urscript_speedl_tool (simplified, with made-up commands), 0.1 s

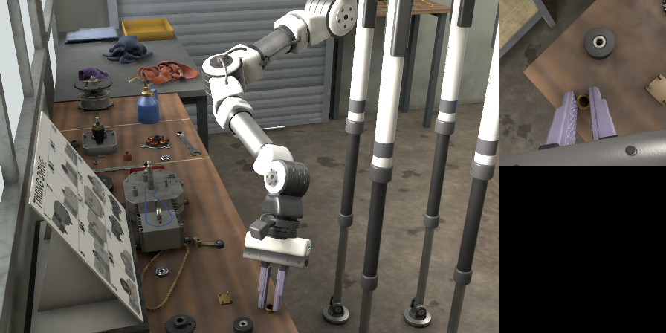R 37 672 834, -14 88 -45, -96 0 29, 16. Base. Camera 690, 0 43 90, 100 0 0

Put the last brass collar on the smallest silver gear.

speedl(in_tool([-0.012, -0.003, -0.068, 0.00, 0.00, 0.00]), a=5)
rq_move(255)
set_base([0.000, 0.000, 0.00])
